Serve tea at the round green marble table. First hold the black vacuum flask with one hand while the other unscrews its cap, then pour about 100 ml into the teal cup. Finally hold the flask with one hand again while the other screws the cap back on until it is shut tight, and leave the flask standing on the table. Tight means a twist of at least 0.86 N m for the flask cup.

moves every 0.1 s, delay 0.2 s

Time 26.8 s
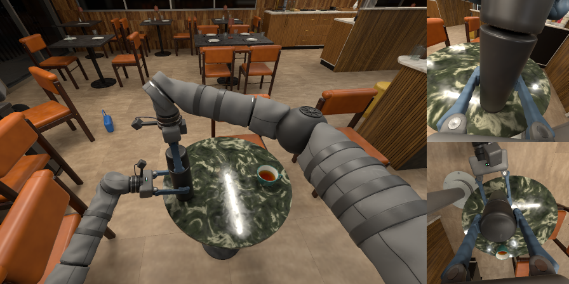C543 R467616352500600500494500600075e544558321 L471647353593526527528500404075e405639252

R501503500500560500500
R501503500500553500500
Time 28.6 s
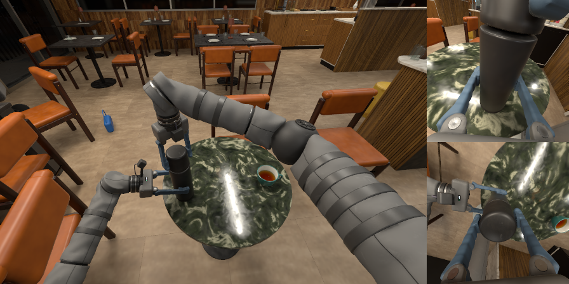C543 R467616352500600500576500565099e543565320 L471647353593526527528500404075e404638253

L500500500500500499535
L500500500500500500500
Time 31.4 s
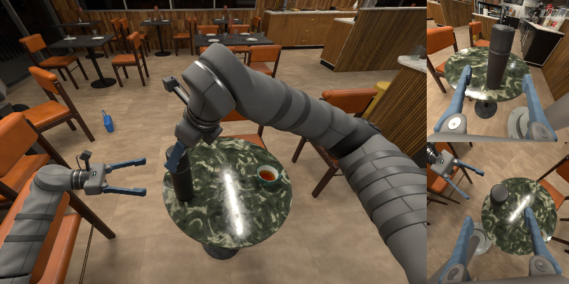C543 R481583333471588538557484581124e574563321 L439626343592526528529500404124e385629244

hold
hold
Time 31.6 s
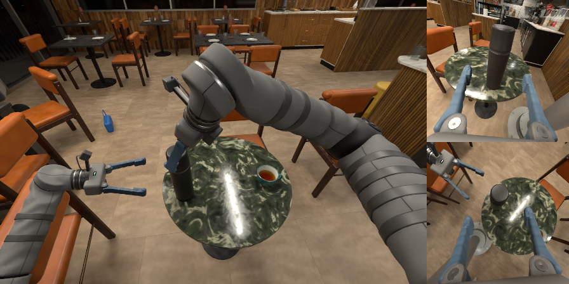C543 R481583333471588538557484581124e574563321 L439626343592526528529500404124e385629244

hold
hold
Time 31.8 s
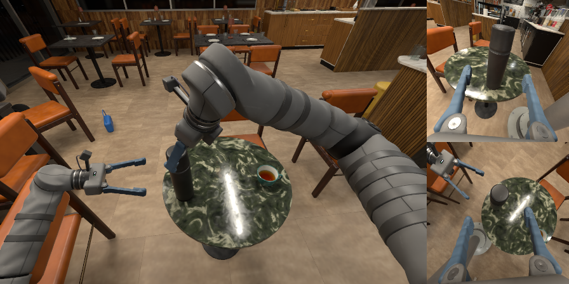C543 R481583333471588538557484581124e574563321 L439626343592526528529500404124e385629244

hold
hold
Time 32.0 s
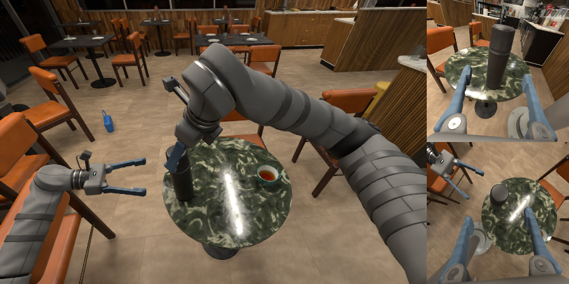C543 R481583333471588538557484581124e574563321 L439626343592526528529500404124e385629244

hold
hold
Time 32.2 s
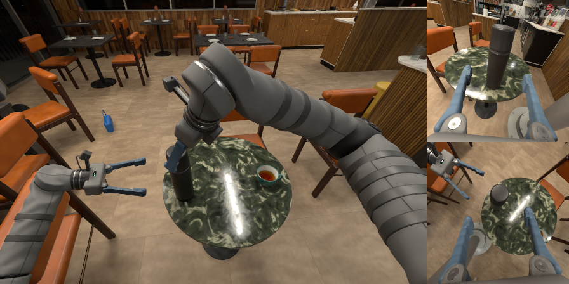C543 R481583333471588538557484581124e574563321 L439626343592526528529500404124e385629244

hold
hold
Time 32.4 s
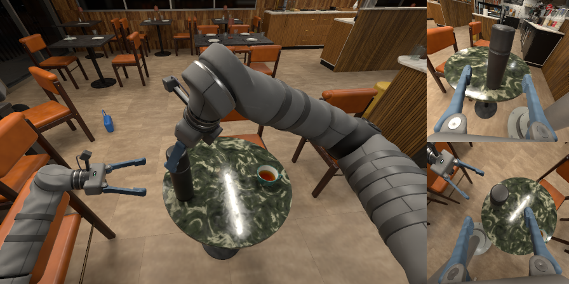C543 R481583333471588538557484581124e574563321 L439626343592526528529500404124e385629244

done
